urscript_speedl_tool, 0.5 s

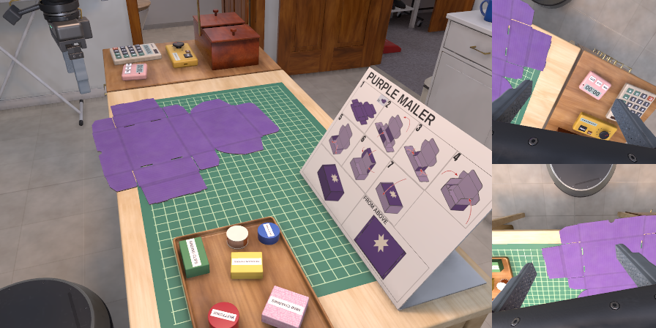R -351 347 800, 0 100 0, -51 0 86, 110. L -443 295 1304, 0 100 0, -50 0 86, 110. Base. Camera 624, 0 58 81, 100 0 0

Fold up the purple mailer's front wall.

speedl(in_tool([-0.038, 0.013, 0.030, -0.04, -0.01, 0.66]), a=5) # right
rq_move(26) # right
speedl(in_tool([0.044, -0.078, 0.053, 0.00, -0.04, 0.31]), a=5) # left
rq_move(49) # left
set_base([0.000, 0.000, 0.000])
